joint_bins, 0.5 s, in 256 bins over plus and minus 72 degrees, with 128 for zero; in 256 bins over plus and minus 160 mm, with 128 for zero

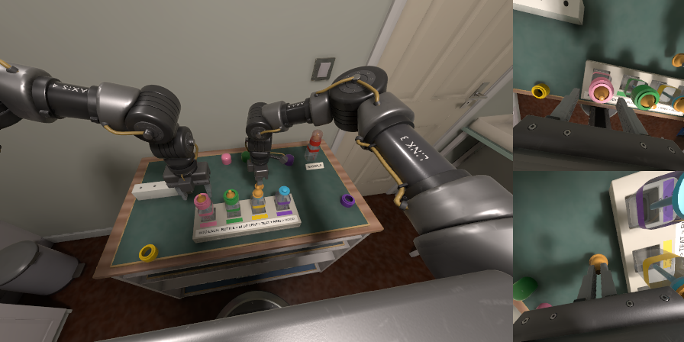R joints 98 6 -118 82 -64 11 78, 561 -84 91, 0 0 -100, -100 2 0, 10. L joints 111 19 -112 116 -68 11 5, 458 132 189, 0 0 -100, -1 -100 0, 67. Torso joints 758. Base. Camera 129 -11 642, 66 -9 -75, -14 -99 0

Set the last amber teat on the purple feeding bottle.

148 146 137 165 119 133 144 16 126 151 122 150 127 116 126 155 128 128 128 128
